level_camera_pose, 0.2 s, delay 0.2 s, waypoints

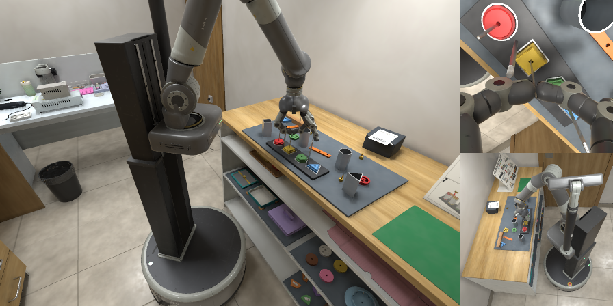R 253 493 837, 9 100 0, 98 -9 -19, 0, tips 0 -13 157, 30 95 176, 0 9 159, -30 94 176. Base. Camera 605, -1 58 82, 100 2 0
R563623459509600500598491481000t500500500i500500500m500500500r500500500 B500500500

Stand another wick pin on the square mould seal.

R563624459508600499598492480000t500503498m500495497
